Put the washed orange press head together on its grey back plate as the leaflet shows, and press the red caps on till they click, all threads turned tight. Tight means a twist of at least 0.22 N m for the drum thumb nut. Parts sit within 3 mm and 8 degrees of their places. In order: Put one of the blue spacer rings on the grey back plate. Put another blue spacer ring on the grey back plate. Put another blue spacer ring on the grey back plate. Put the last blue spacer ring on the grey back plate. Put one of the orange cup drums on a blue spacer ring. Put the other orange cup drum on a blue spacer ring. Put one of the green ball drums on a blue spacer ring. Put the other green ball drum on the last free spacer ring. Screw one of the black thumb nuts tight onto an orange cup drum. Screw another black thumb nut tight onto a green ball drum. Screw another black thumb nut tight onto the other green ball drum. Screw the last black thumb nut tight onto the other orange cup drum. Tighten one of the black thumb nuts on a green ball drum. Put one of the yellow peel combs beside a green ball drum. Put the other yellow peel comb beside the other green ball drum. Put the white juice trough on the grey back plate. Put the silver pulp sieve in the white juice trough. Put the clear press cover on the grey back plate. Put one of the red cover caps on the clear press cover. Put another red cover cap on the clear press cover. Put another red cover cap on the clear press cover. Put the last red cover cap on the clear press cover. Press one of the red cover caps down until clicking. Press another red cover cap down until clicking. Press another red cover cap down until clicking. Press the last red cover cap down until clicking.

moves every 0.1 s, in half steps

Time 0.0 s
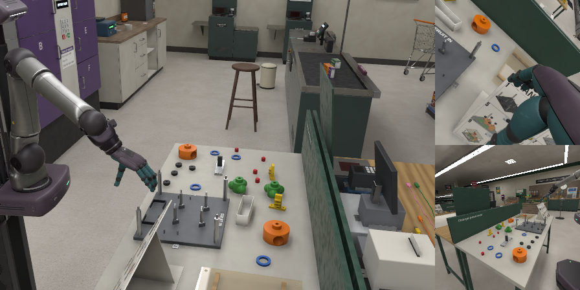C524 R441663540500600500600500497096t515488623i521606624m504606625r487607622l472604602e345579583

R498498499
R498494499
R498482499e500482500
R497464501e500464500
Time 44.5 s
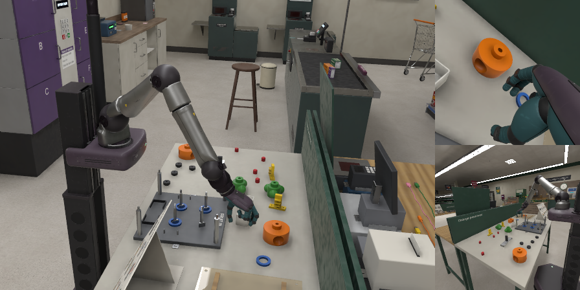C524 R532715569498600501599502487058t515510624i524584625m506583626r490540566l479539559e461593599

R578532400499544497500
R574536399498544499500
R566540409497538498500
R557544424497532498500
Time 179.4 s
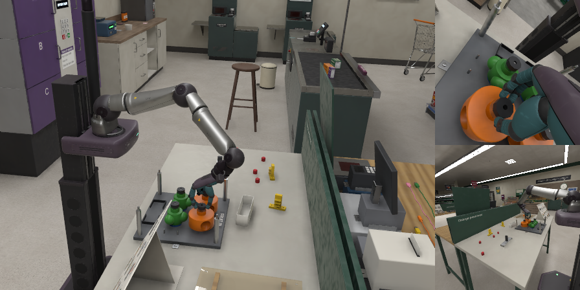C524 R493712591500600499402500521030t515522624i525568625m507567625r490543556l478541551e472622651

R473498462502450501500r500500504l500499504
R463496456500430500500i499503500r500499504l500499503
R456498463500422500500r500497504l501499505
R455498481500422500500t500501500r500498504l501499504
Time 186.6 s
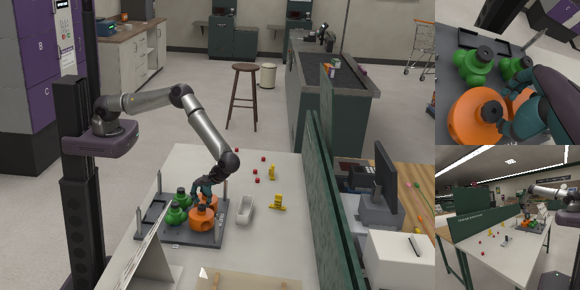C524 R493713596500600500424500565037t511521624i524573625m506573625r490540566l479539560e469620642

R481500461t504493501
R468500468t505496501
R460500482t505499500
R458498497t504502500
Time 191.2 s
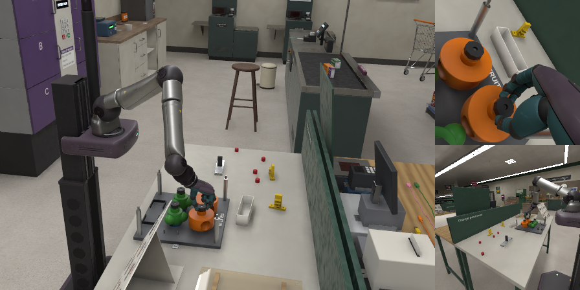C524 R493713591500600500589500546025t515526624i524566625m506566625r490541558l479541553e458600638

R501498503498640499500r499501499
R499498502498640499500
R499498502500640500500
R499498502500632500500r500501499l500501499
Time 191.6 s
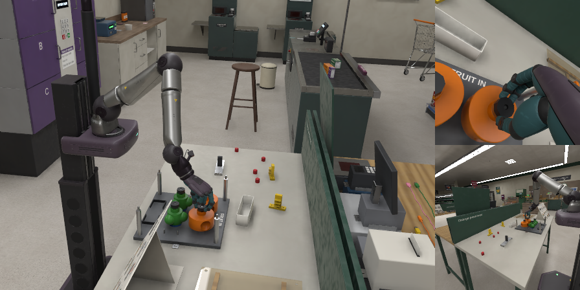C524 R493714591500600501590500456024t513526624i524565625m506566625r490542557l478541551e457592652

R499498502500594500500
R499498502497550501500t509529490m499486494r500501499
R497498501
Rt512528490m499484493
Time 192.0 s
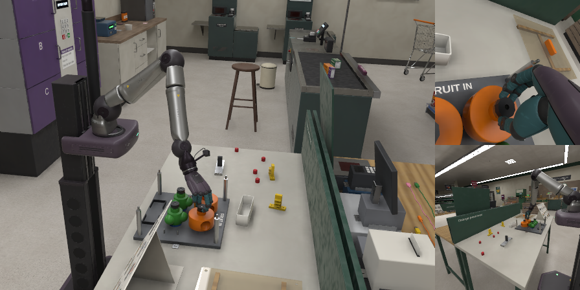C524 R494714591500600500565500424024t510527624i525565625m506568626r490542556l478542551e458591660

hold
hold
R498498499500538500500t512529490r500501500
R498498499500578500500
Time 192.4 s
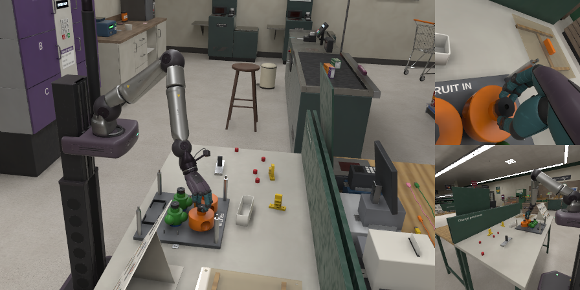C524 R493714591500600500561500421024t512527624i525565625m506567625r490543556l478542551e458591661

R498498499500608500500
R497498501500612500500t513529490e513516526
R497498501500582500500
hold
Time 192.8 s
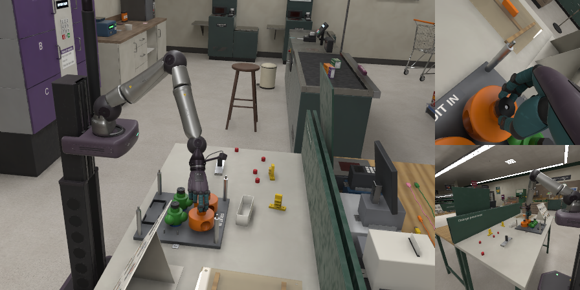C524 R494714591501600500507500400023t510528624i526564625m506568625r490543556l478542551e460593666

Rt516528490i496487496
hold
Rt518528489i495486495m500483493
hold
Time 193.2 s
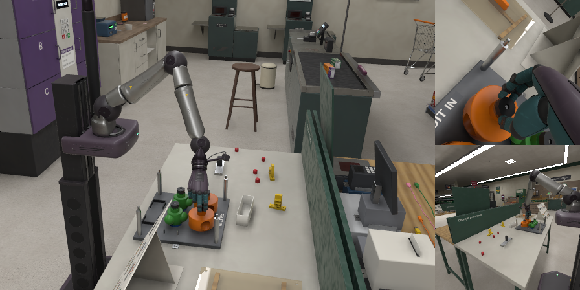C524 R494714591501600500501500400023t509528624i526564625m506568625r490543556l478542551e460594666

R494498499501526503500
R494498499499570502500t519528489
R494498499500586500500
R495498501500566500500
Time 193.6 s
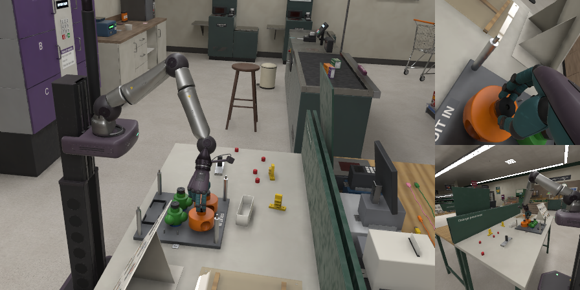C524 R494714591500600499474500403023t511528624i525564625m506568626r490543556l478542551e462597666

hold
hold
hold
hold
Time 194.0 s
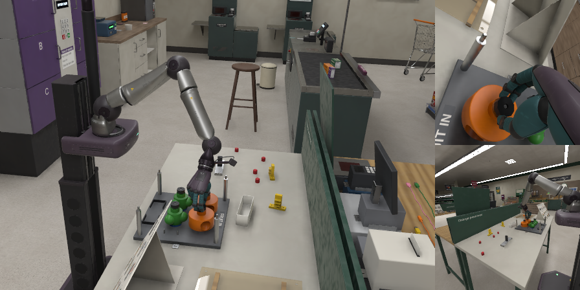C524 R493714591500600500461500408023t512528624i524566625m507567625r490543556l478542551e463598666

R498498499502534501500
R498498499500564500500
R498498499500588500500
R498498499500590500500
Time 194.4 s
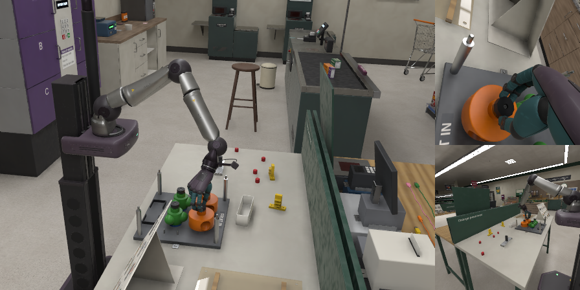C524 R493714591500600500443500418023t509528624i524566625m507567625r490543556l478542551e465602664

R497498501502568501500
hold
hold
hold
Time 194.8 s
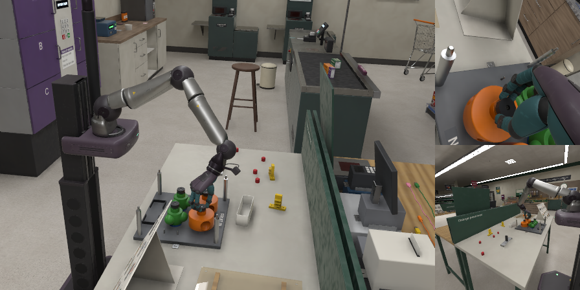C524 R494713590500600500419500442023t516527624i524563625m507568625r490543556l478542551e467607660

hold
Rt507515496i498493498m499491497
Rt499500500i500499500m500499500
Rt500498500i500502500m500502500
R492496507t501496500i500504500m500504500
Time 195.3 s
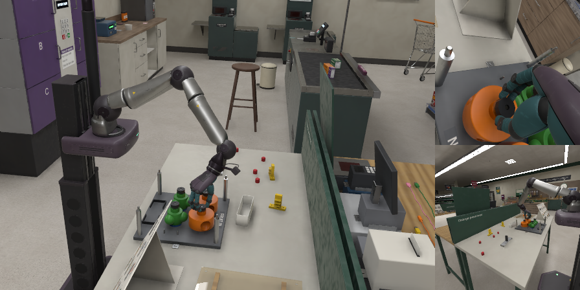C524 R494713590500600500418500442027t514525624i525565625m507570626r490543556l478542551e467607660

R486482517500494500500t501490500i500510500m500509500r500499502l500499501e488476509
R476466530500484500500t500490500i499511500m499508500r500500504l501497503
R457458556500460500500t500494500i499509500m499503500r500499504l500498504
R439464578500438500500t500499500i499503500r500497504l501498506
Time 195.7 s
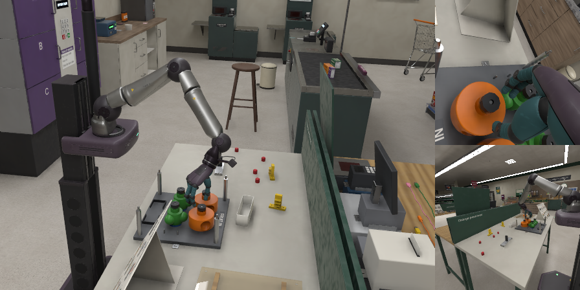C524 R490709595500600500423500436046t515516624i524577625m507578626r490543559l478540553e464600664

R425472598500420500500r500497504
R419478606500414500500i500498500r500499504l501500504
R422486603500418500500i500499500r500501503l500500502
R428496593500428500500r500500502l500500502
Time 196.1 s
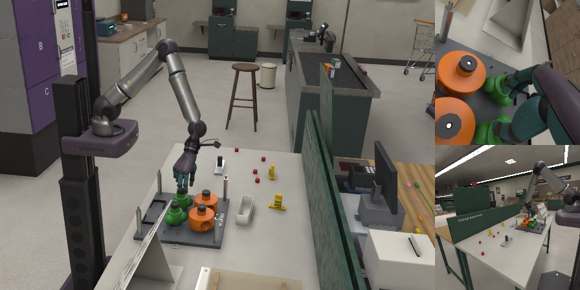C524 R477705614501600500466500406045t515517624i524576625m506577626r490541564l479539559e450584681

R444512569500450500500r500500502
R462526545501472503500
R479534520
R492536507
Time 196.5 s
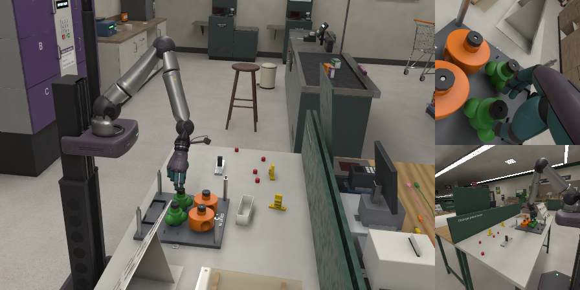C524 R471709622499600500483500401045t515517624i524576625m506577626r490540566l478539560e446583691

R496532500
R498524499
R497516498
hold
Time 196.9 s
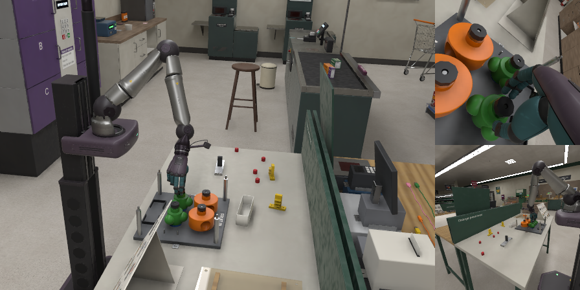C524 R471713622499600500483500401045t515517624i524576625m506577626r490540566l478539560e450587692

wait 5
R498498496
hold
hold
Rt500505500i500495500m500494500
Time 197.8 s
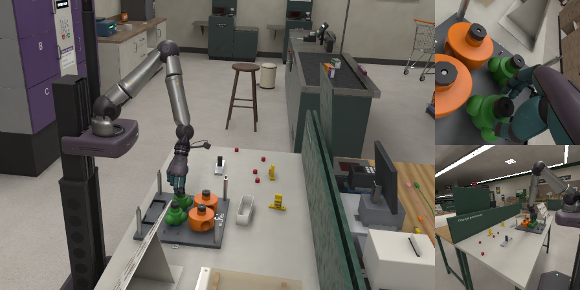C524 R471713622499600500483500401045t515517624i524576625m506577626r490540566l478539560e450588692

R498500499501498498500
Rt500505500i500495500m500494499
R497500498500500500500t500504500i500495500m500494499
Rt500504500i500495500m500494500
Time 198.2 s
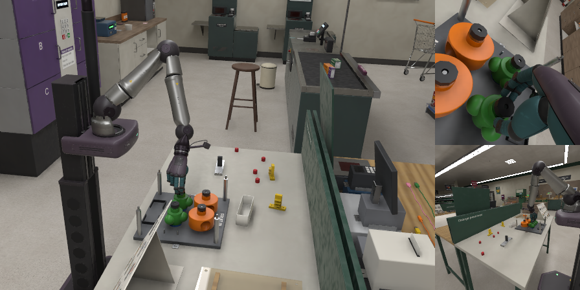C524 R471713622500600500484500401034t516522625i524571625m506570625r490540566l478539560e450587692

R498498499500500500500t499504500i500495500
R498498499t499505500i500495500m500501500
Rt500504499i500498500m500497499
R498500499500502500500t501515496i499494498m500491497r500500498l500500498
Rt502520494i498491497m499488496r500500497l501500497
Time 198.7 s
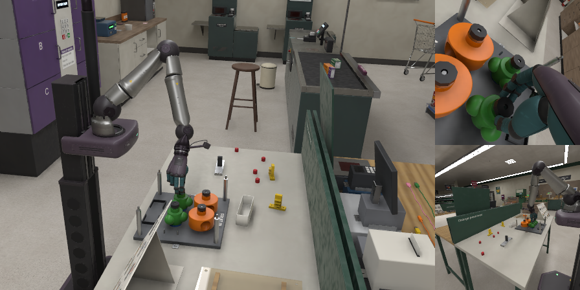C524 R471713622500600500484500401026t515526624i524567626m506567626r490540566l478539559e450587692

hold
Rt502520494i499490497m499488495r500500497l501501497
Rm500488496r500500497
Rt502522493i499489497m500487495l501500498
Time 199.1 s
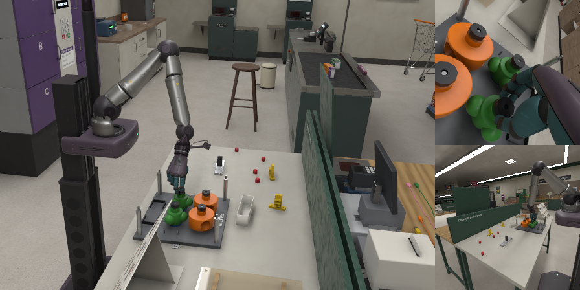C524 R471713622500600500483500401025t515526624i524566625m506566625r490540561l479540555e450588692

R497498498500524500500t502519494i498490497m500488496r500500497l500500498e505498482
R498498496498566499500l500500498
R498498496498606499500r500501497l500500498
R496498500500628500500t505523493m499487495l500501498e540524435
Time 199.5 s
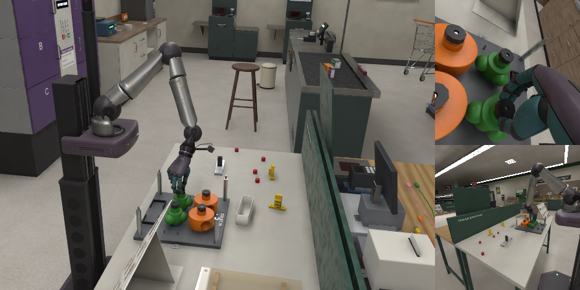C524 R471713621500600499447499415024t508526623i524563624m507567626r490541558l479540553e452589688

R495498501503612499500t510526492i498491498m499485494
R493498505503572499500t515528491i498491497m499482492r499501499
Rt517528491i497489497r499501499l500501499
Rt518527491i497488496m499485494
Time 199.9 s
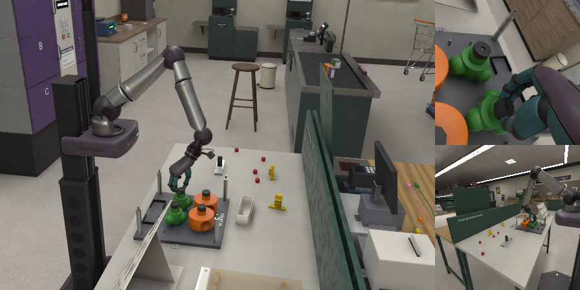C524 R471713622500600499418500443022t506528623i524564625m507566625r490542557l478541551e457591680

Rr500501499
Rt519527490m498484493
R498498499502506501500
R498498499502530501500t521527490i497487495
R498498499500556500500
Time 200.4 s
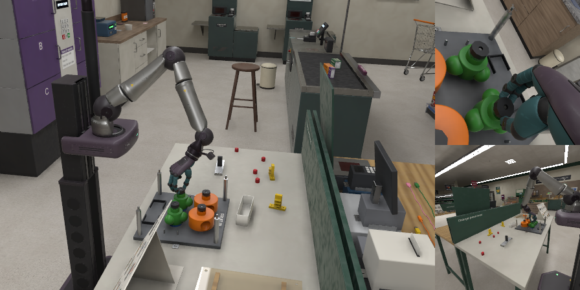C524 R471713622500600500414500449022t507528623i524564625m506566625r490542556l478542551e457592680

R498498499500578500500t522528490i497486495
R498498499501580498500
R501498498501560498500
R501498498501534498500
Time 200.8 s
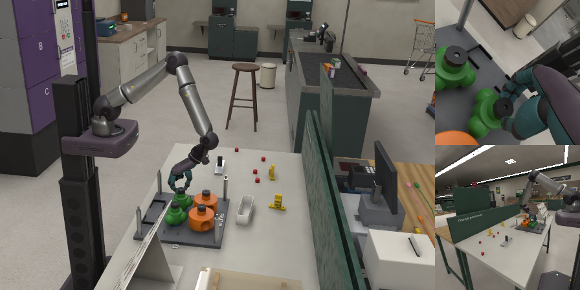C524 R470714622500600500401500486021t505529623i525564625m507566625r490542556l478542551e461595674

hold
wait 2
Ri495485495
Rt513513497i497492498m500492497
Rt500499500i500499500m500501500
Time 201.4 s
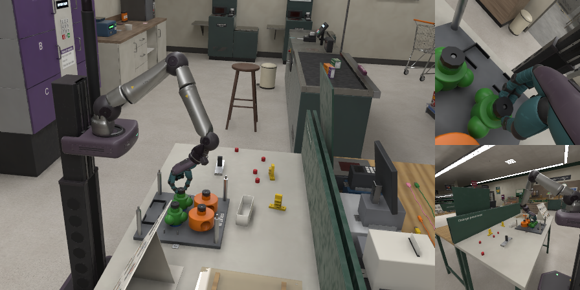C524 R470713622500600500401500489021t505529623i525565625m506565625r490542556l478542551e461596673

Rt500498500i500502500m500502500
Rt501496500i500504500m500504500
R500488500t505489501i500510500m500509500r500499502l500499501
R502470501t509489501i499510499m501509499r500497503l501497503
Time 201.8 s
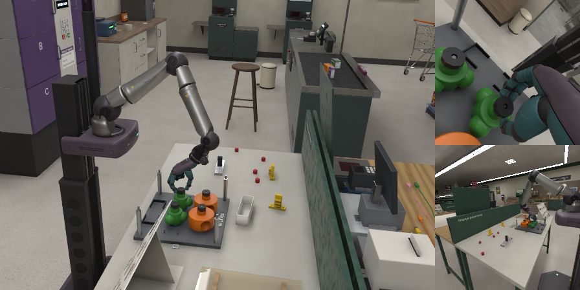C524 R471713622500600500401500490036t507522623i526573625m506573625r490542557l478541552e461596672

R515454513t508493501i498506500m501506500r500498506l501498505
R538446531t505499501i498501500m500501500r500499504
R564454553t503501500i499498500m500498500r500500503l500500502
R587466570t502501500i500498500r500500502l500500502
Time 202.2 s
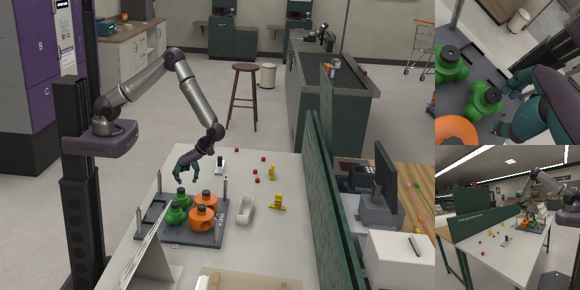C524 R478704628500600500401500490042t514518624i524575625m506576625r490540562l478539556e458592675

R598480582r500500502
R605490586r500500502
R605498586r500500502l500500502
R607504587r500500502
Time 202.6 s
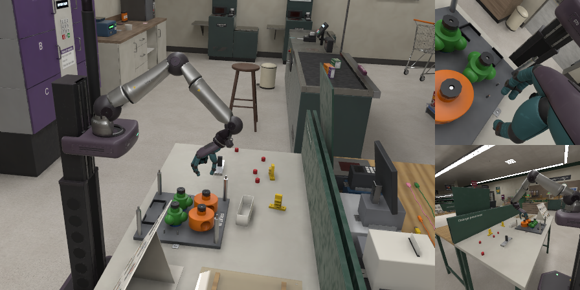C524 R497703642500600500401500490041t515519624i524575625m506575625r490540565l478539558e461597680

R604506587
R605508586l501500501
R602510584501488498500
R598512579501468498500
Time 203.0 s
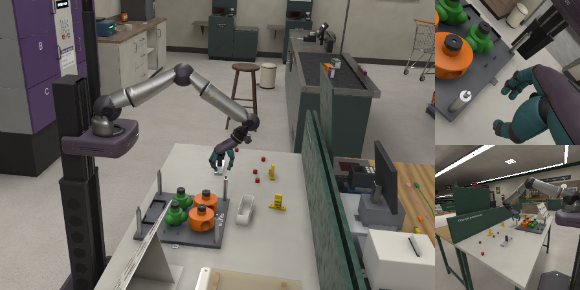C524 R515704657500600500401500487041t515519624i524575625m506575625r490540566l479539559e467609683

R587510570501442498500
R574508561501422498500
R562506552500410500500
R558506547500404500500
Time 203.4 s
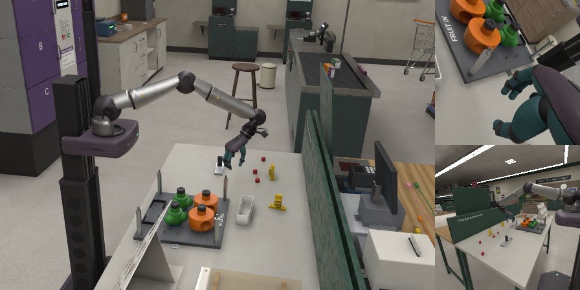C524 R528706667499600500416500445041t515519624i524575625m506575625r490540566l479539560e469619689

R555506545500402500500
R556504543501402498500
R555504545501402498500
R555504545499402497500
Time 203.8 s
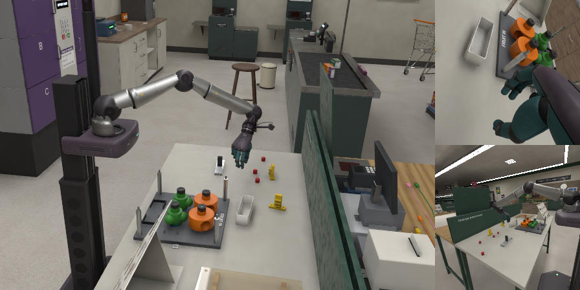C524 R538707675499600501460500408041t515519624i524575625m506575625r490540566l479539560e466620698

R557506546499402497500
R555506545498402499500
R555506545500402500500
R556506543500402500500
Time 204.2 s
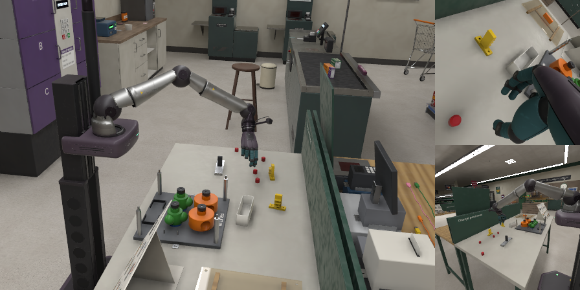C524 R548709683499600500517500401041t515519624i524575625m506575625r490540566l479539560e462617704

R555506545501402498500
R555506545501402498500e498474483
R555506545501402498500
R556506543501402498500
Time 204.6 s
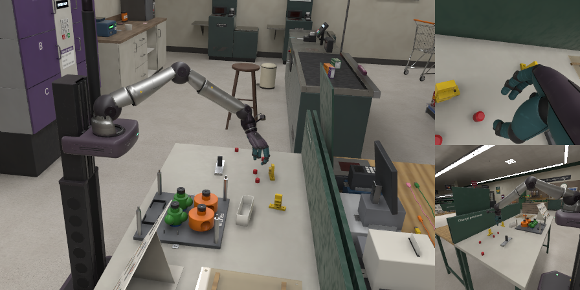C524 R558710691499600499568500427041t515519624i524575625m506575625r490540566l479539560e461612702

R556508543503402499500
R556508543503402499500
R558510544503406499500
R559512545504416498500
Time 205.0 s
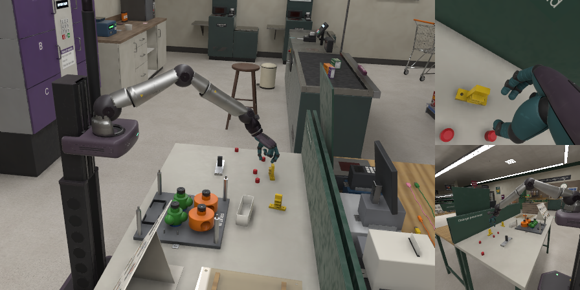C524 R568712699499600499597501476041t515519624i524575625m506575625r490540566l479539560e466612691

R555516541504434498500
R543524529504460498500
R527524518
R512516507
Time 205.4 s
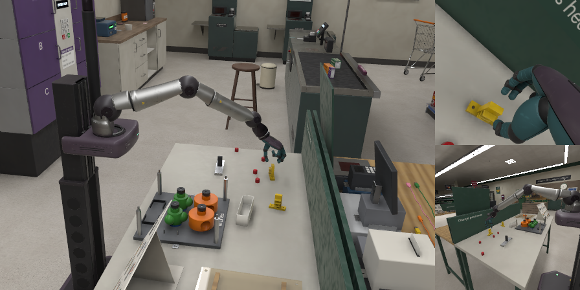C524 R575716705499600499600501499041t515519624i524575625m506575625r490540566l479539560e472622681

R503506502
R499500497501500498500
hold
hold
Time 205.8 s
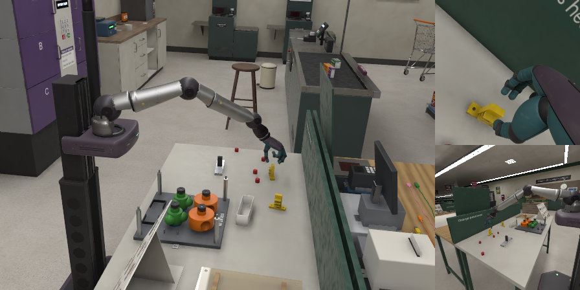C524 R576717705500600500600500500041t515519624i524575625m506575625r490540566l479539560e472624681

R497512498t500504500i500496500m500495500
R496526500
R496536500t500504500i500496500
R498532499t500504500i500496500m500495500
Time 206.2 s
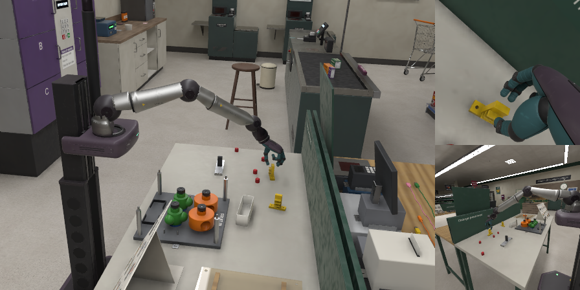C524 R576721705500600500600500499033t515522624i524570625m506570625r490540566l479539560e473626682

R498522499i500496500
Rt500503500i500496500m500495500
R497502498t500504500i500496500m500495500
Ri500496500m500495500
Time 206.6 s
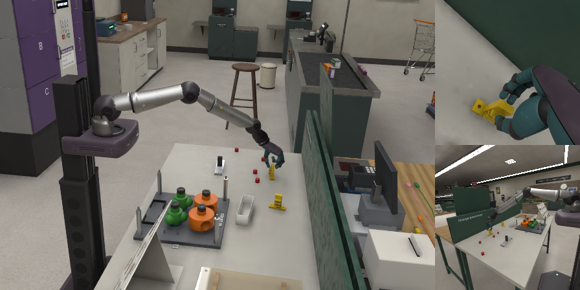C524 R576724705500600500600500499023t515527624i524565625m506564625r490540566l479539560e473628682

Rt500504500i500496500m500495500
Rt500504500i500496500m500495500
R498498499500502500500t500504500i500496500m500495500
Rt500504500i500495500m500495500
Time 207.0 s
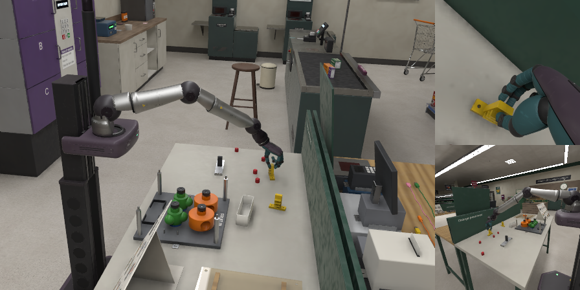C524 R576724705500600500600500499013t515531624i524560625m506558625r490540566l479539560e473628682

Rt500504500i500495500m500495500
R497498498t500499500i500495500m500500499
Rt500501500i499498500m500499499
Rt500509498i499497499m500495498r500500499l500500499
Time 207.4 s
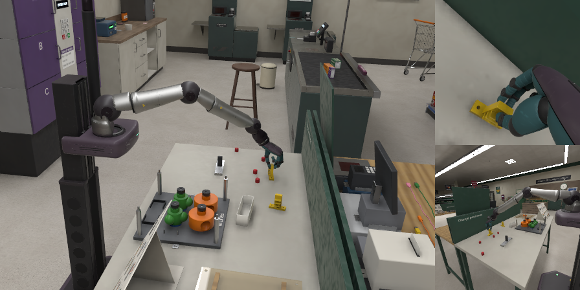C524 R576724705500600500600500499011t515531625i524557626m507557625r490540566l479539560e473628682

Rt502519494i498494497m499491497r500500497l500500497
R497496498t502523491i498491496m499489495
R497482498t502522492r500500497l501500497
R497464498500496500500i498490496m499489494r500500497l501501497
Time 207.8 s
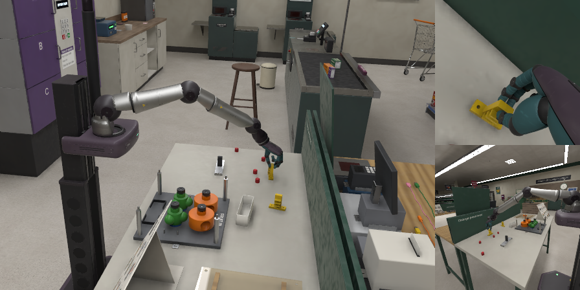C524 R576723705500600500600500499008t515533624i523557625m507556625r490540562l479539556e473628682

R494438494500486500500
R485420489500470500500r500500497l500500498
R466406476502450501500m499489495r500501497l500500498
R446400462502432501500
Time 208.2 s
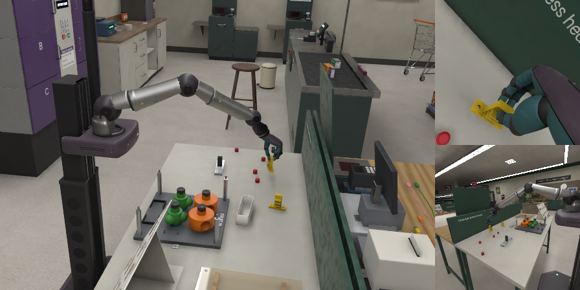C524 R573710703499600500598501518008t515533624i523557625m506555625r490540559l479540553e471618674

R421410448502418501500
R404426438500412500500r499501498l500501499
R392448431501410498500e456496304
R385466427503410499500
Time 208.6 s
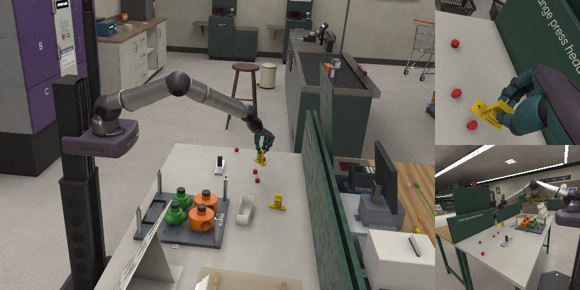C524 R557699693500600499578501563007t515533624i523557625m505555625r490541557l478541552e465609644

R382482425502410501500t501521492r500501499l500501499
R381492422502410501500
R382502425502410501500
R382508423503416502500
